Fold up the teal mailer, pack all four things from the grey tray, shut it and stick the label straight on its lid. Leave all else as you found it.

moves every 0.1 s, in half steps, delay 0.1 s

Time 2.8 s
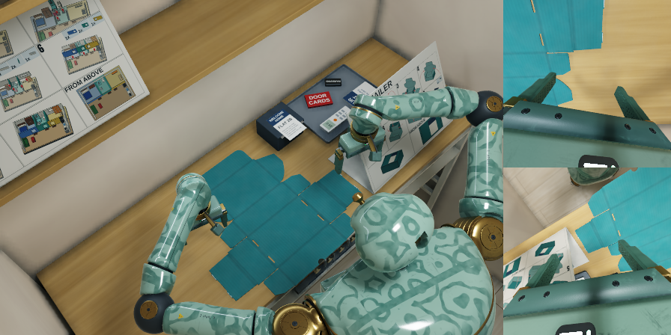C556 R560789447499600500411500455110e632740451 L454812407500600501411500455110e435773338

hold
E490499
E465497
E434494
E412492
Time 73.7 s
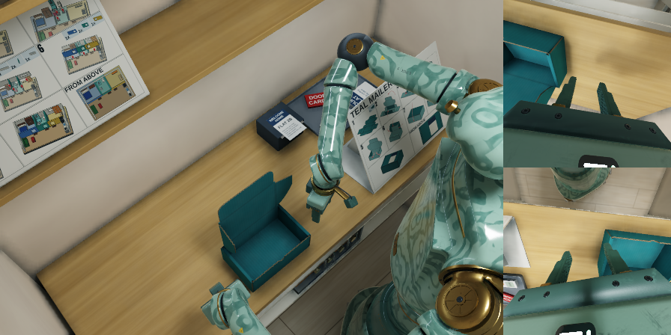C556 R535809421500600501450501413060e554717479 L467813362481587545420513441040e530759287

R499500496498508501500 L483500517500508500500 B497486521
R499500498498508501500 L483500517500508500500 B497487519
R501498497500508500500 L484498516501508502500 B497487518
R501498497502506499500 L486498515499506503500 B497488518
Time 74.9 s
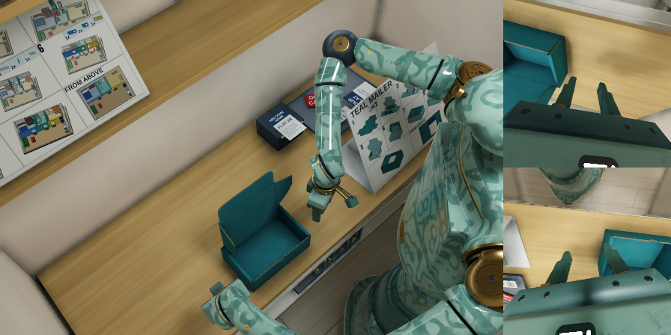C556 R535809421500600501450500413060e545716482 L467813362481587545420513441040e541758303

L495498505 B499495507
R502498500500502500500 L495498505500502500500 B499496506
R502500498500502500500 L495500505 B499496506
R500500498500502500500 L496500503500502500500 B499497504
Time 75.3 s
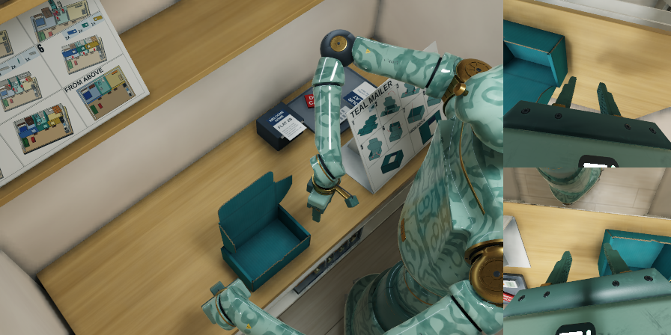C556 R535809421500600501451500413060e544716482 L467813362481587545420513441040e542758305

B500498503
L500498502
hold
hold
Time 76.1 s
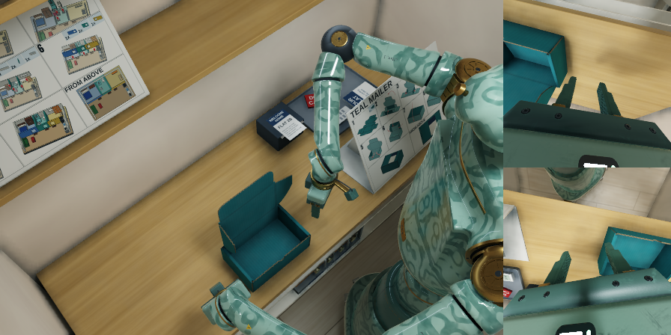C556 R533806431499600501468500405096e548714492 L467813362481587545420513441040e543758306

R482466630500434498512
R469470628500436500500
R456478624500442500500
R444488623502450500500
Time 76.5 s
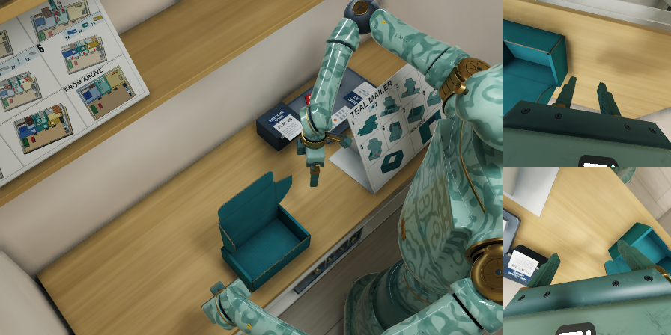C556 R525799461499600499518499402108e565714512 L467813362480587545420513441040e543758305

R437496622502454500500
R444502624502458500500
R460506625500462500500
R497510627500468500500
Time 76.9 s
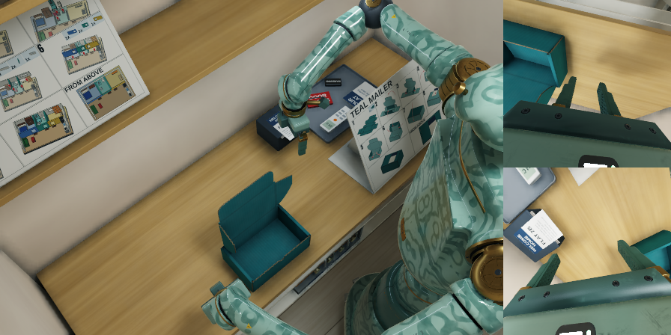C556 R515800487500600499546499411108e573718519 L467813362480587545420513441040e543758305

R537516621500474502500
R571520609502480502500
R591522595502488500500
R600522589502492500500
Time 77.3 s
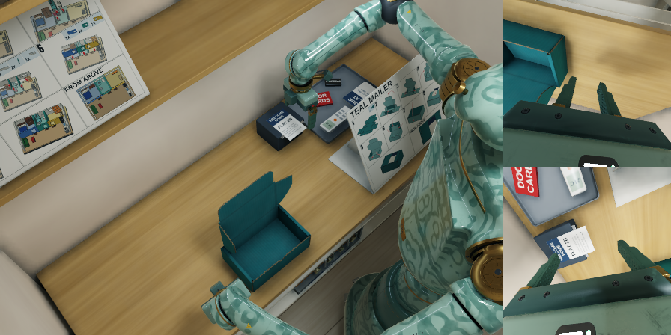C556 R528804507500600500557500418108e592721528 L467813363480587545420513441040e543758306

R602522587500492500500
R604524586500492500500
R602524587500492500500
R602524587502492500500
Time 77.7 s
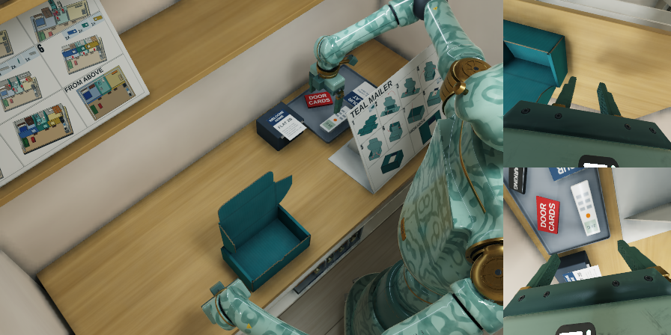C556 R549809526500600499562500421108e615724532 L467813363480587545420513441040e543758306

R601524585502492500500e590510491
R601530585500492498500e579512489
R594542580500494500500e559506491
R585566572500496500500e520496496
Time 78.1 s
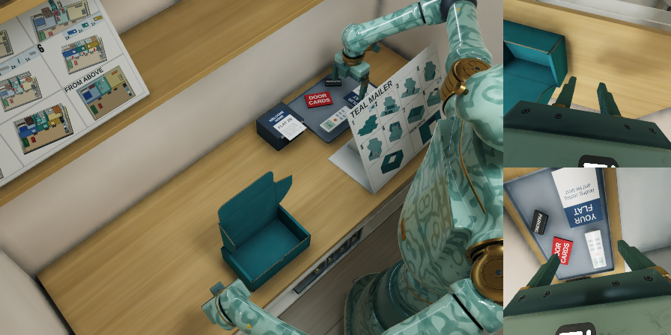C556 R570816544500600499566500425108e632726530 L467813362480587545420513441040e543758305

R570580560e485490505
R540556537502498500500e473492507
R515522514e488498502
hold
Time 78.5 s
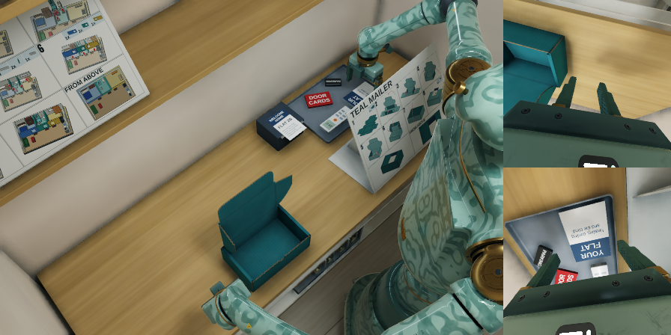C556 R580828552500600500567500426108e629724530 L467813363481587545420513441040e543758305

hold
hold
hold
R506516501500500500478
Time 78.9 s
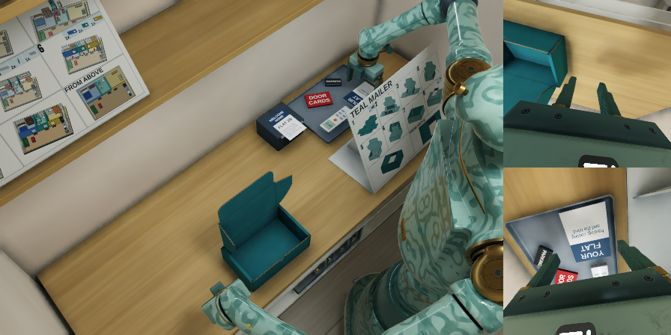C556 R580828552500600500567500425108e629724530 L467813363480587545420513441040e543758305

R514530501500500500462
R517536503
R515534503e472500505
R509528502
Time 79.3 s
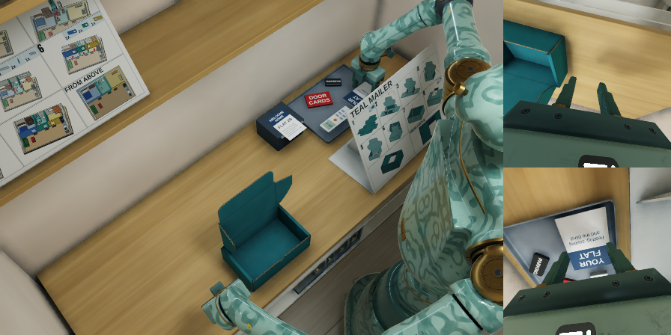C556 R582835553500600500567500425070e625725531 L467813362480587545420513441040e543758306

R504520501
R500512500
hold
hold
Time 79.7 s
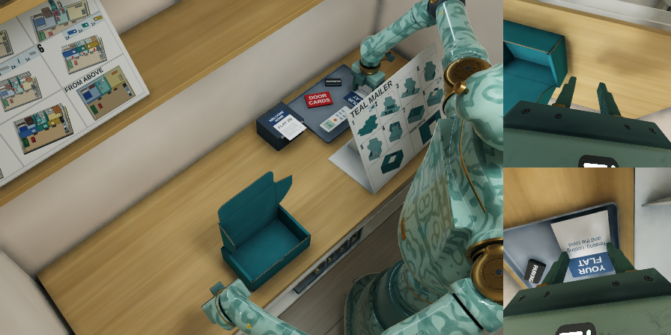C556 R583838553500600500567500425070e622726531 L467813363480587545420513441040e543758306

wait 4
R502500500
R502502500
R500504500
R496504503
R493502507
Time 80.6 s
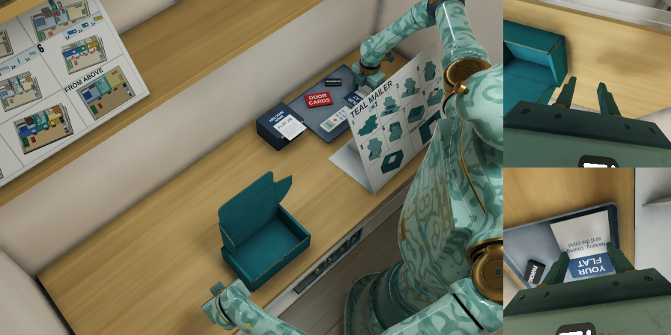C556 R583838553500600500567500425069e621726531 L467813362480587545420513441040e543758306

R490502512
R490502512
hold
hold
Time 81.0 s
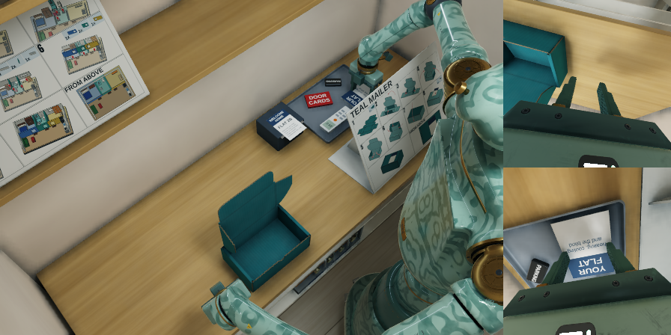C556 R581838555500600500567500425069e619726531 L467813362480587545420513441040e543758306

hold
R500492500500500498513
R500482502500500498530
R500488502
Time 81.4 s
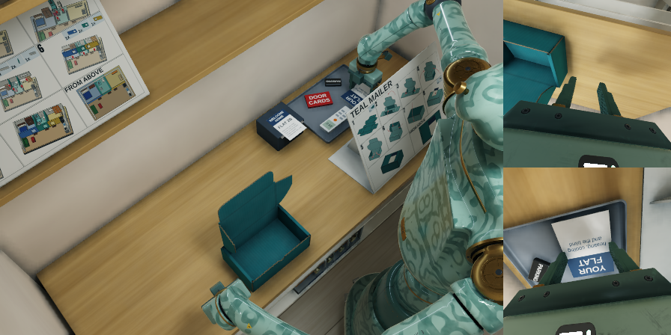C556 R581836555500600500567500425099e620726531 L467813363481587545420513441040e543758306

R500504502500502500500
R500518500
R500522500500502500497
R502516500
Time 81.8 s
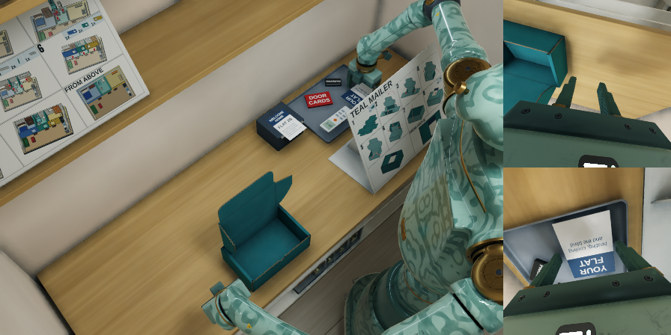C556 R581839555500600500566500425099e618727531 L467813363480587545420513441040e543758306

hold
hold
R500498500
R500498500500498500497
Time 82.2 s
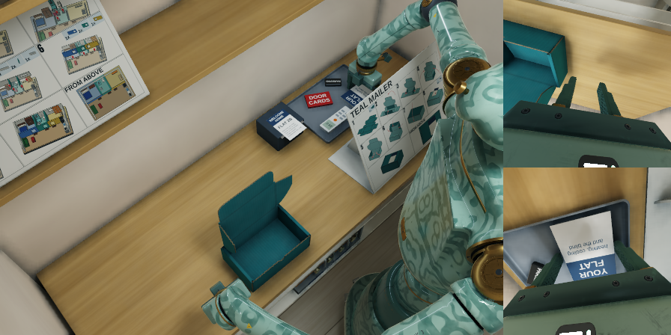C556 R581840555500600500566500425093e617727531 L467813362480587545420513441040e543758306

hold
R500500500500500500497
hold
R500500500500500500497
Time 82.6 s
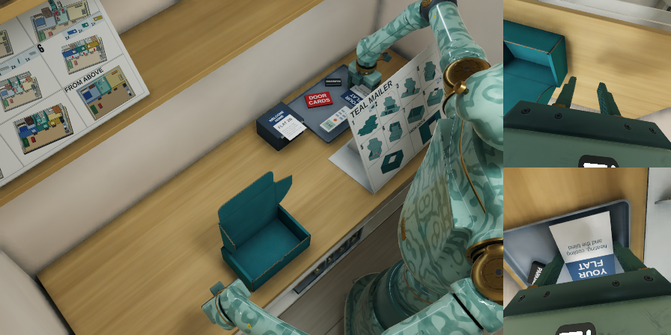C556 R581840556500600500566500425090e617727531 L467813362480587545420513441040e543758306

hold
R502498500500500500497
R502492500
R500458498
R498422498
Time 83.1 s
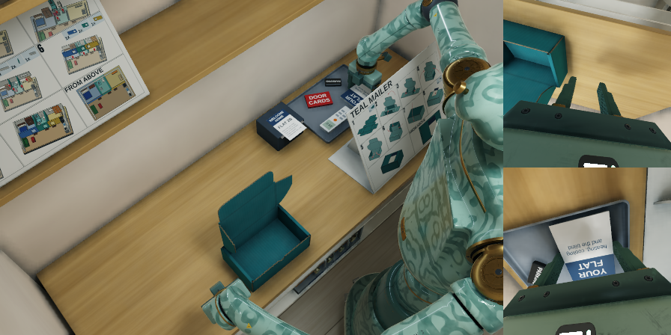C556 R581837556500600500566500425090e620726531 L467813363481587545420513441040e543758306

R497400494
R490398488500502500500
R466406470500506498500
R442420450500510498500
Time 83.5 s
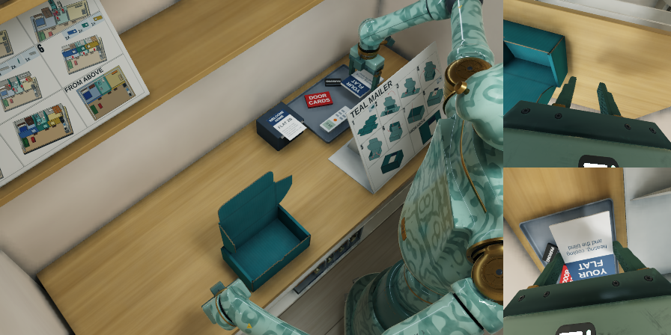C556 R578816553500600500565500424090e633721530 L467813362480587545420513441040e543758306

R419444428500512500500
R406468412498514500500
R401480407498516500500
R399484407500516500500
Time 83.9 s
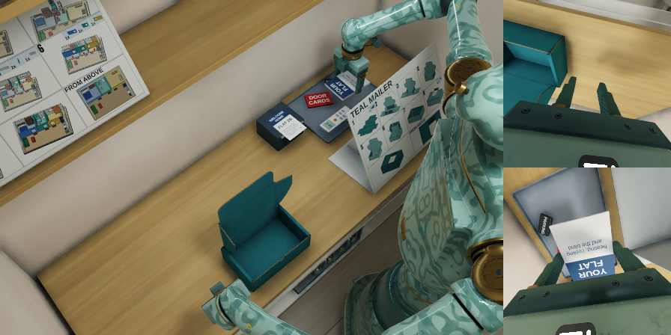C556 R557807533501600500555500417090e624722531 L467813362480587545420513441040e543758306

R401484407500516500500
R401484407500516500500
R401482409498516500500
R401482409498516500500
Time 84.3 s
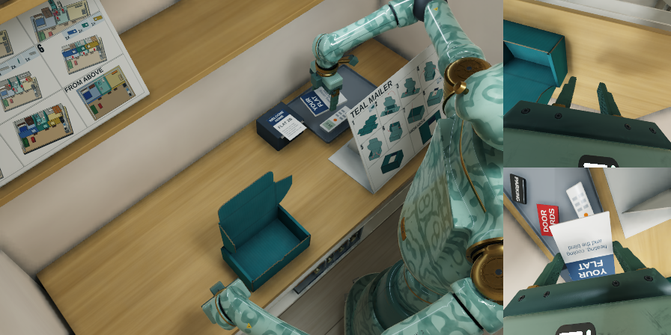C556 R535804514501600500545499411090e605726531 L467813362480587545420512441040e543758306

R401482407500516500500
R407482404500520502500
R431482391500530502500
R463484381500540502500
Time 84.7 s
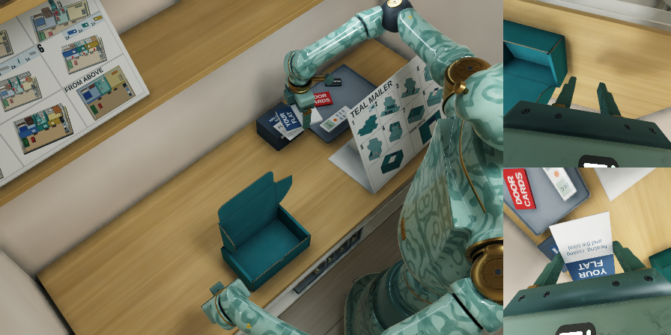C556 R518800492501600500528500404090e583728524 L467813363481587545420513441040e543758306

R512486380500550500500e455492478
R551490383500558500500e475486488
R574492386498562500500e484486493
R583494389498562500500
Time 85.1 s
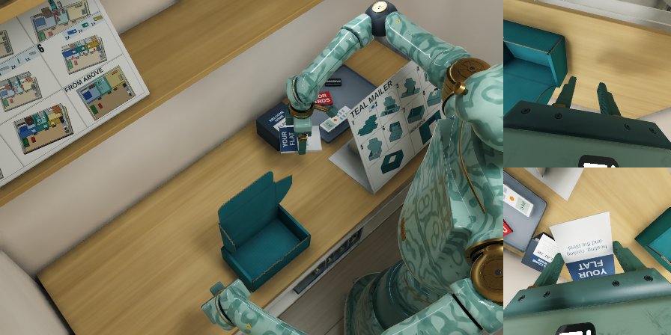C556 R526799470500600500492500400090e576726520 L467813362481587545420513441040e543758306

R579496388500562498500
R568502384500560498500
R534514380498554498500
R497526376498546500500
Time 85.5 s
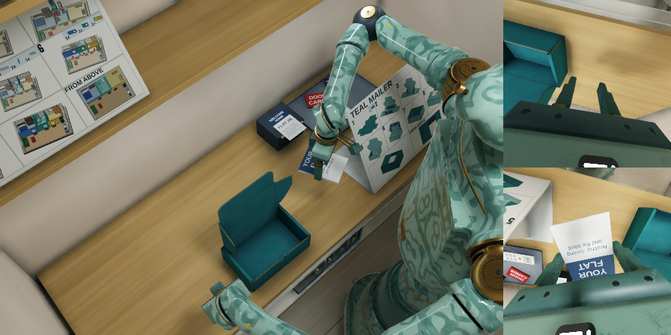C556 R539800443500600500448500415090e564726511 L467813362480587545420512441040e543758306

R467534376498538500500
R445538382500530500500
R429540391498524500500
R416538402498520502500
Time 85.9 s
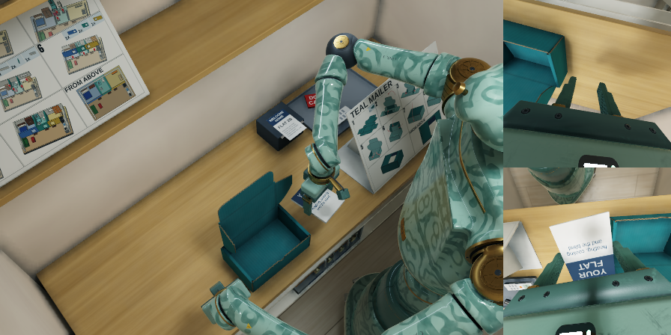C556 R529807421501600500433501426090e547731488 L467813362480587545420513441040e543758306

R399536419498516502500
R386532434498512502500
R377530442498508502500
R385526448498506502500
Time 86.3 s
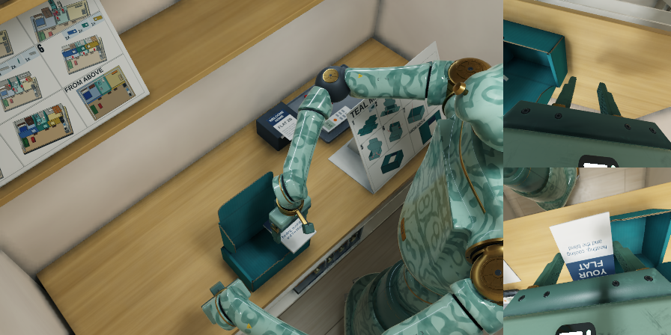C556 R506815406501600500426501432090e541738465 L467813362480587545420512441040e543758305

R427516469
R472506491
R495500505
hold
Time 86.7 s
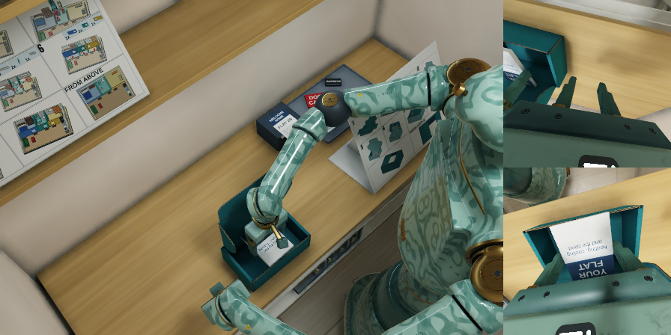C556 R497817402500600499425500433090e540741456 L467813362480587545420513441040e543758305

hold
hold
R493522516500502500500
R487548529500504500500
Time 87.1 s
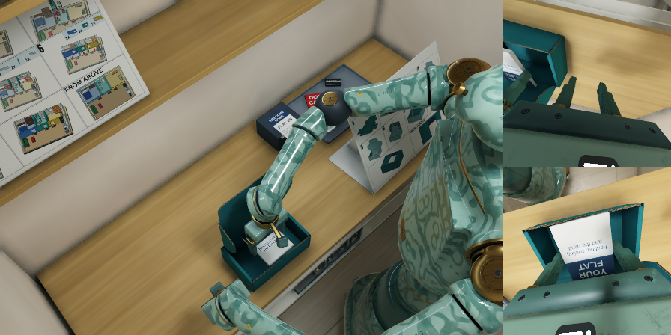C556 R496818403500600499425500434090e541742456 L467813362480587545420513441040e543758305

R490568524
R498574509
R502570500
R502560498
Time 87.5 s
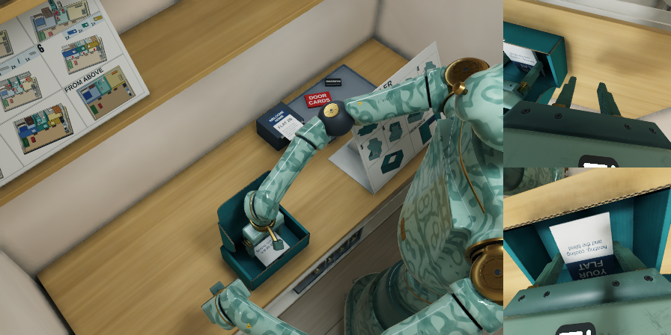C556 R495833406501600499424500435090e544751452 L467813362480587545420513441040e543758306

R500544500
R500530502500500502510
R502514500500500502508
R502504500
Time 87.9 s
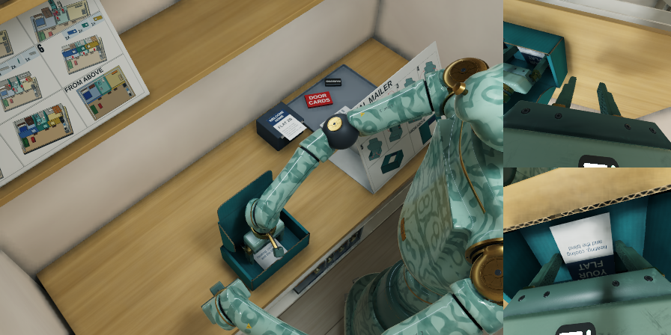C556 R495840406500600500424500435098e546755448 L467813362480587545420513441040e543758305

hold
R500492500
R500446500
R502394502
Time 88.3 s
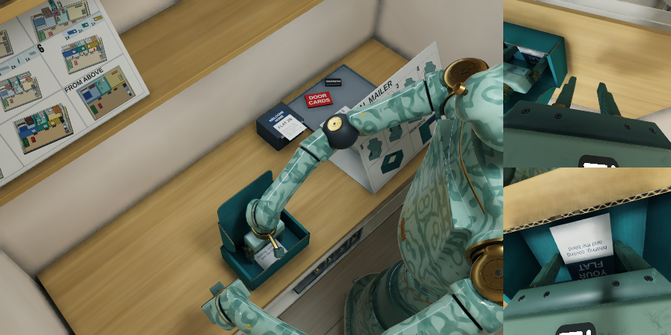C556 R495836406500600500424499435098e545753450 L467813362481587545420513441040e543758306

R514372508500496500500e472422570
R533382514500492498497e484422576
R571422529500486498500
R606462545500480498497
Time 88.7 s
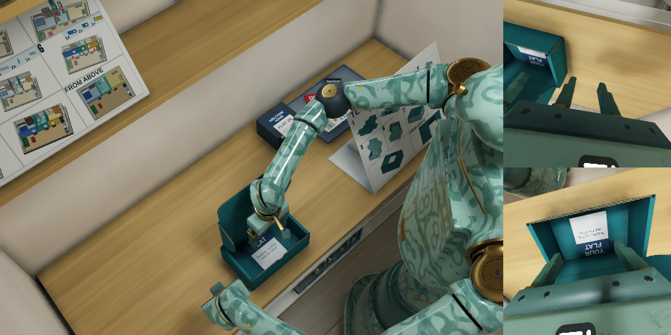C556 R505813410499600499429499429093e541738467 L467813362481587545420513441040e543758306

R624484556500474498497
R624488562502472498497
R602482579501470496497
R575472598501470496497
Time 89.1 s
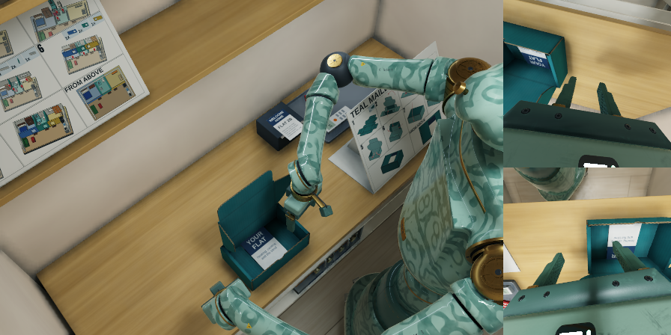C556 R525811422499600499443499418089e547734488 L467813362481587545420513441040e543758306

R542464616500470498497
R515458625500470498497
R494460629502470498497
R479466628502468498500
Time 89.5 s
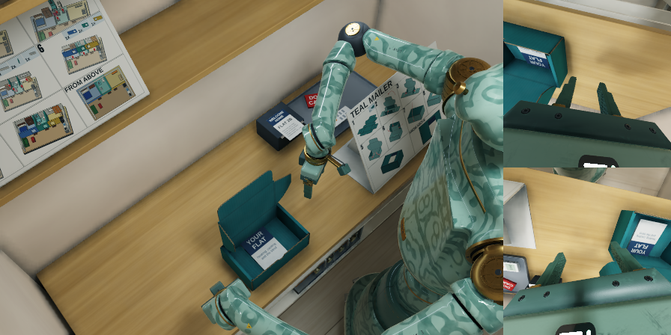C556 R530803447499600499462499407083e562729510 L467813363480587545420513441040e543758306

R460478623502468498500
R445488620500466500500
R437498620500466500500
R441502621502468500500
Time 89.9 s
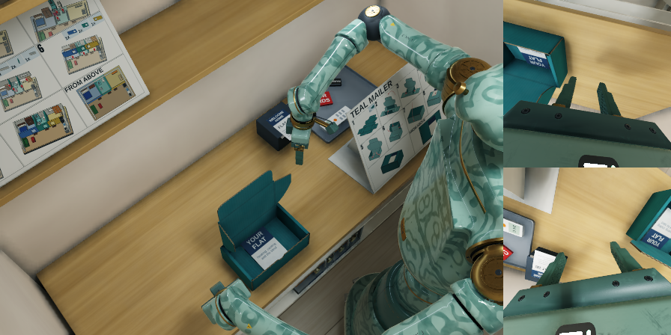C556 R519800473500600499486499401083e573727519 L467813362480587545420513441040e543758306

R460508625502470500500
R484514629502472502500
R514522630500478502500
R540526625500484502500
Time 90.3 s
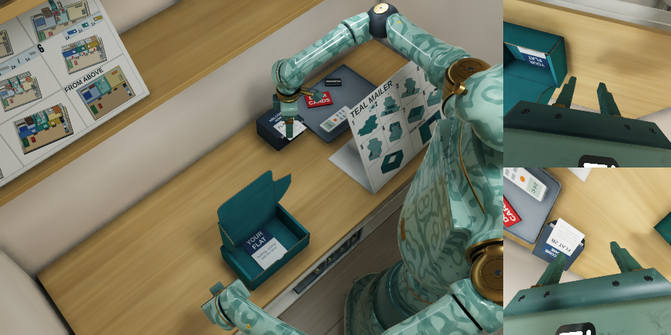C556 R516803503501600499507499400083e581729523 L467813362480587545420513441040e543758306

R555530618502488502500
R564530614502490500500
R568530611500490500500
R568532611500492500500
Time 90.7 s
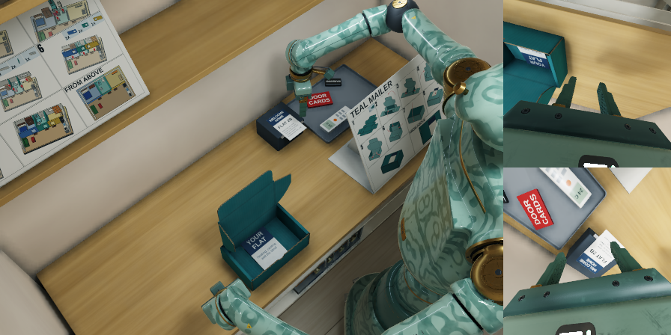C556 R528809524501600499514499401083e596730528 L467813362480587545420513441040e543758306

R565540608502492500500
R562550602502492500500
R553570590500494500500
R545582575
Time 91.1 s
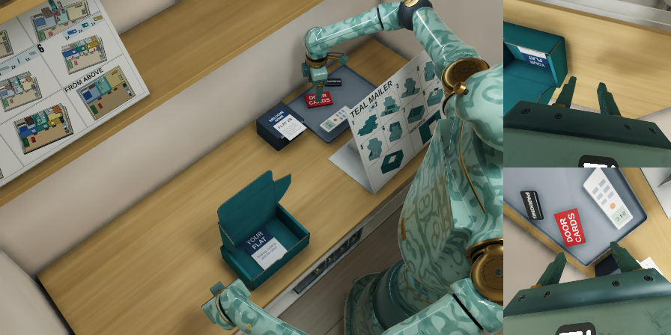C556 R541821546501600499519499402083e602731530 L467813362480587545420513441040e543758306

R527558544502498502500
R509522515
hold
hold
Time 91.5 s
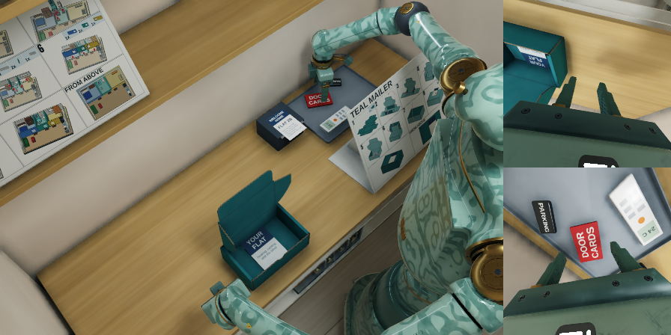C556 R544828551500600500520500402083e601734529 L467813362480587545420513441040e543758306

hold
hold
R498526498500500500497
R493550497e467524488
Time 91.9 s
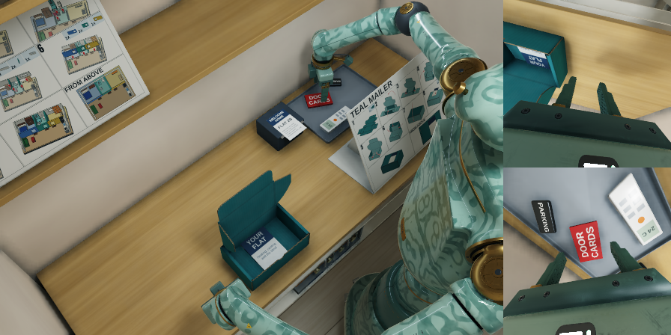C556 R543832551500600500520500402080e600735529 L467813362480587545420512441040e543758306

R495550497500498500497
R496532499
R502524498500500500497
R502520500
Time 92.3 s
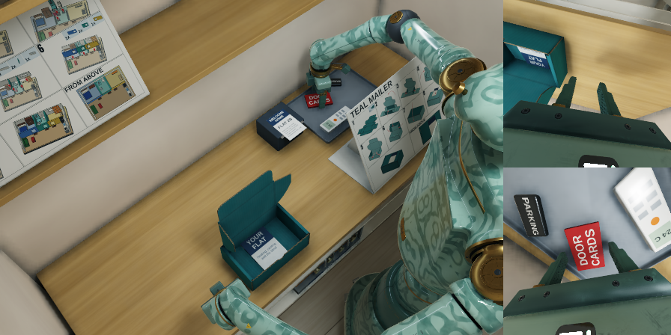C556 R543839551500600500520499402074e595740526 L467813363480587545420513441040e543758306

R500512500500500500497
hold
R500498500500500500497
hold
